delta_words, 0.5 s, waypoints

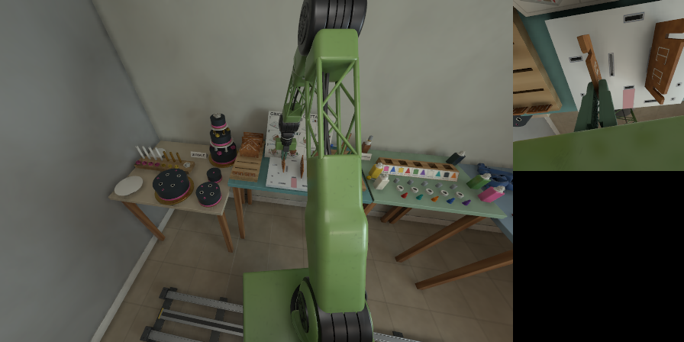R 162 685 770, 0 100 0, 100 0 -3, 5. Base. Camera 1633, 0 71 70, 100 0 0

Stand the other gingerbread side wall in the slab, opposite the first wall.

R right 30 down 12 near 3 cw 7 close 5
